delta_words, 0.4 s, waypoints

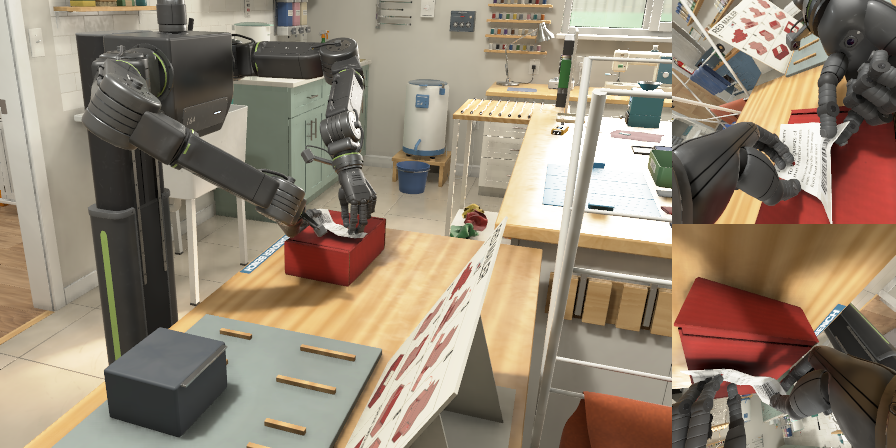R -37 418 1193, 56 2 83, -54 76 35, 0, tips 14 32 104, 14 44 105, 5 37 57, -8 35 50, -18 34 46. L 37 446 1210, -5 99 9, -44 -10 89, 20, tips 12 -23 104, 20 -55 105, 5 -56 106, -8 -34 55, -18 -33 50. Base. Camera 535, 1 34 94, 100 -2 0

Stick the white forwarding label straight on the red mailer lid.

R right 1 near 1 open 8t499491500i498512500m500500502r500500502l500500500 L down 4 tipaway 0 open 1t503496499i501493501m500500500r500500500l500500499 B500500500
